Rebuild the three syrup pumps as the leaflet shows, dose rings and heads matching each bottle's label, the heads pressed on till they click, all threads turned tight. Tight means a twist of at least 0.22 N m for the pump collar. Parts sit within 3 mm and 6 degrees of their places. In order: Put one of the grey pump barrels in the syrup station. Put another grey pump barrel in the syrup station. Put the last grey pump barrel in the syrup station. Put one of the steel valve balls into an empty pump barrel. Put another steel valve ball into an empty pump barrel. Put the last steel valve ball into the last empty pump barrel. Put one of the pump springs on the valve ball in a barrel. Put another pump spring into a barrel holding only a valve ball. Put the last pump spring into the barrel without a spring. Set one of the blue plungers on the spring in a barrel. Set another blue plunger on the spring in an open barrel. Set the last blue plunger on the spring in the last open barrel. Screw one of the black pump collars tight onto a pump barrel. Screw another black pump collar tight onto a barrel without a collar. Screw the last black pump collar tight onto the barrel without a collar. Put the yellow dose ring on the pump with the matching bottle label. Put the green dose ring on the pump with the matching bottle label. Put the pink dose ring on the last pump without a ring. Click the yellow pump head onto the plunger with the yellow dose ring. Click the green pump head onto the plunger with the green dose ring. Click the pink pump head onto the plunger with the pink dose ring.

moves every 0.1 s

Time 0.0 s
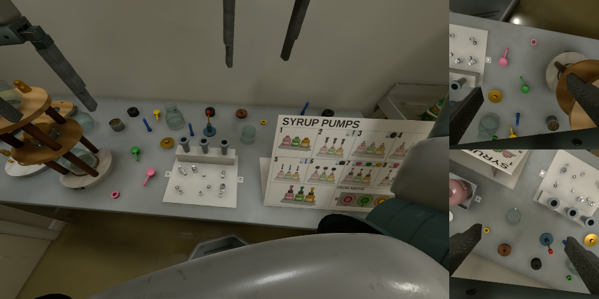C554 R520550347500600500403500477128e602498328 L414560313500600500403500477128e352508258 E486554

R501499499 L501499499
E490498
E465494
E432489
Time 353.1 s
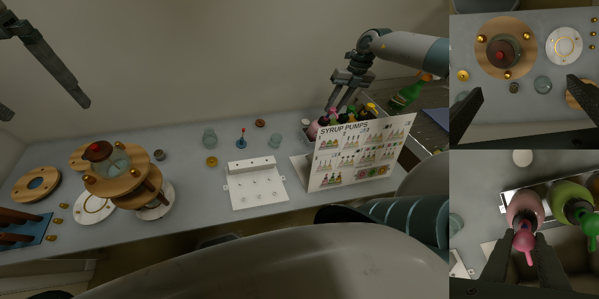C555 R622628386497599487598500479032e643547313 L412559311500600500403500475128e351507255 E485555

hold
hold
R500502498
R500504498
R500507498
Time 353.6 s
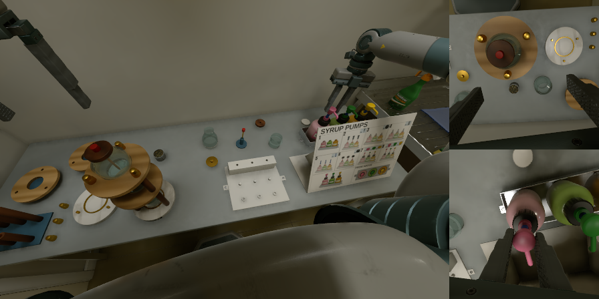C555 R622628386497599487598500479032e643547313 L412559311500600500403500475128e351507255 E485555

R500510498
R500511497
R501513497
R501515497
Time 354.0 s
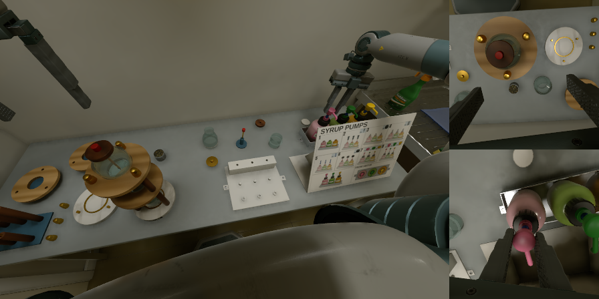C555 R622629387497599487598500479032e643548314 L412559311500600500403500475128e351507255 E485555

R502515498
hold
hold
hold
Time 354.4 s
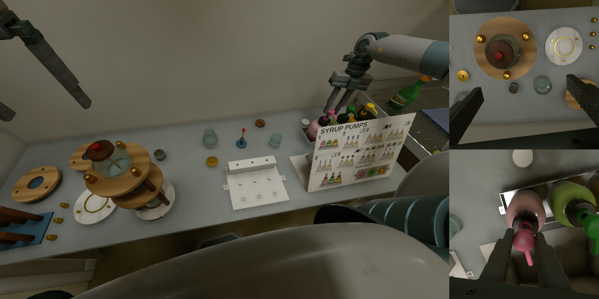C555 R622630387497599487598500479032e643548314 L412559312500600500403500475128e351507256 E485555

R502513497
hold
R502512497
R501505498
R501498498e499495501
R501497498e499495501
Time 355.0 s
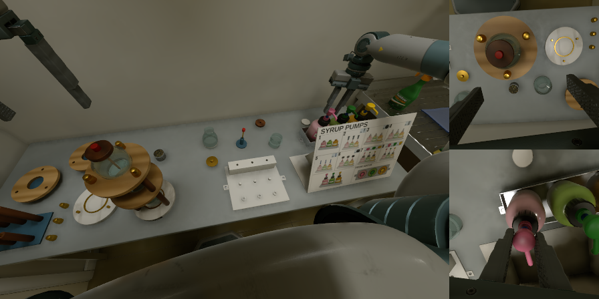C555 R622630386497599487598500479032e643548313 L412559311500600500403500475128e351507255 E485555

hold
R500499498
R499500498
R499501498
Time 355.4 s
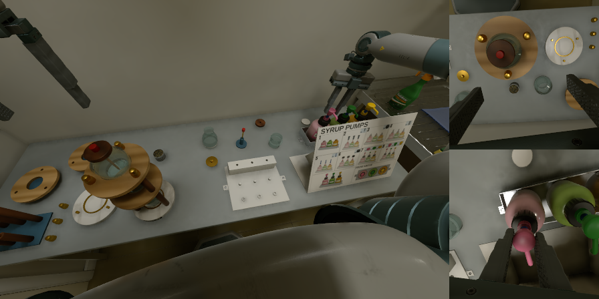C556 R622629386497599487598500479032e643547313 L412559311500600500403500475128e351507254 E485555

R499501498500500500516
hold
hold
hold
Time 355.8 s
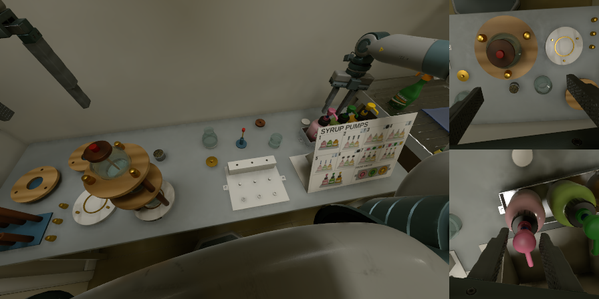C556 R622630386497599486598500479048e643547313 L412559311500600500403500475128e351507254 E485555

R499495499
R500480499
R501462499500500500540
R507446500500500500540
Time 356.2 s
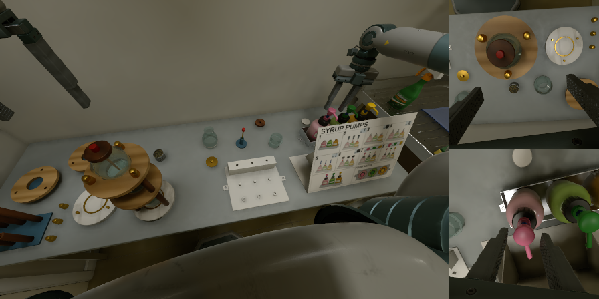C556 R622625386497599487598500479049e643546312 L412559311500600500403500475128e351507254 E485555

R515440500500500500540
R522444501500500499540
R526453501500500499539
R524464501
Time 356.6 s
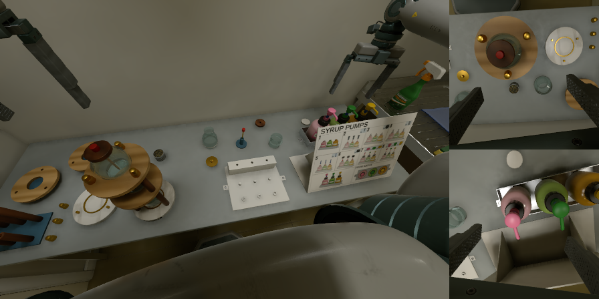C556 R630605387497599487598500479128e644541311 L412559311500600500403500475128e351507254 E485555

R520473501
R513483500
hold
hold
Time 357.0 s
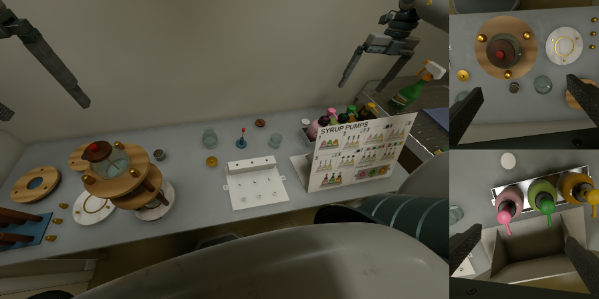C556 R634599387497599487598500479128e643540311 L412559311500600500403500475128e351507254 E485555

R499499499500500500500
R499499499
hold
hold
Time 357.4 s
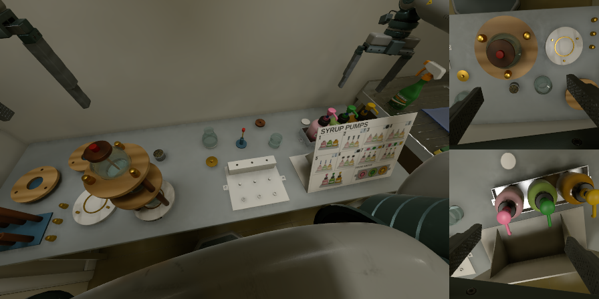C556 R634600387497599487598500479128e643540311 L412559311500600500403500475128e351507254 E485555

hold
hold
hold
hold
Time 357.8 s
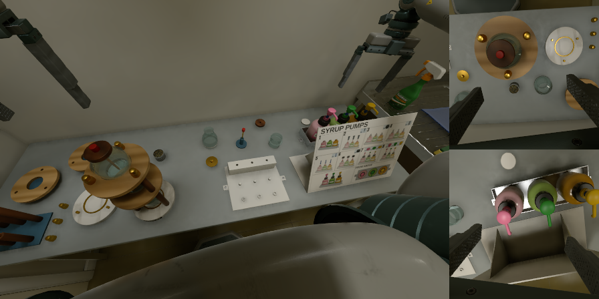C556 R634600387497599487598500479128e643540311 L412559311500600500403500475128e351507254 E485555

done
